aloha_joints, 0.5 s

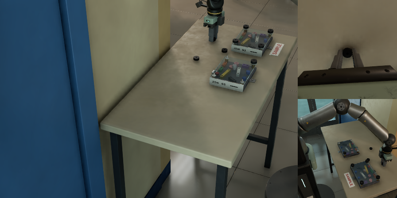R joints 104 59 -18 72 20 51 -26, -222 -586 817, 0 0 -100, -98 18 0, 25. Torso joints 520. Camera 1689 48 1849, -73 -38 -57, -44 90 -3
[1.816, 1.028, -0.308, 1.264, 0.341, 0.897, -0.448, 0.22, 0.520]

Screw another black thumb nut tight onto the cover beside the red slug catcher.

[1.794, 0.894, -0.306, 1.305, 0.281, 0.986, -0.537, 0.00, 0.520]
